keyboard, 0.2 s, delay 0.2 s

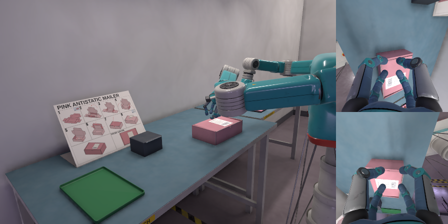R 416 310 1279, -23 97 -8, -3 -9 -100, 45, tips 0 -30 123, 30 0 123, 0 29 123, -29 0 123. L 194 309 1032, -29 90 31, -95 -30 0, 30, tips 0 21 123, 21 0 123, 0 -22 124, -22 0 123. Base. Camera 1282, -1 27 96, 100 5 0

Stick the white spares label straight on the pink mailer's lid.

R> x1
